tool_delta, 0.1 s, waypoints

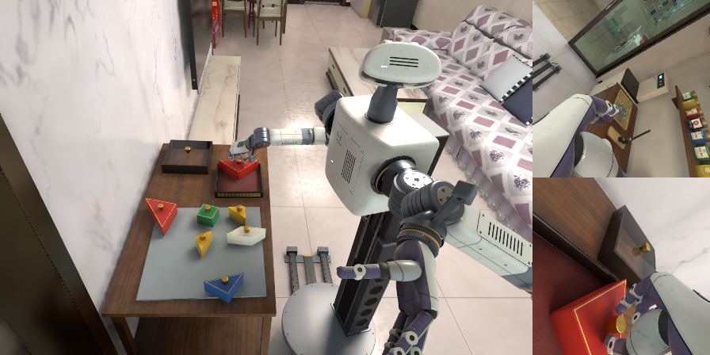R -84 969 1311, 0 94 34, -98 -7 20, 17, tips 15 24 124, 17 69 125, 6 44 70, -10 38 60, -21 39 56. L 151 412 233, -92 7 -39, -39 -36 85, 96, tips 15 12 123, 21 -106 124, 4 -106 125, -13 -107 122, -28 -104 102. Base. Camera 1048, 3 63 78, 100 -5 0

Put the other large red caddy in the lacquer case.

R496503479500500500514t500491500i499511500m500500504r500501505l500500503 L500500501 B500500501
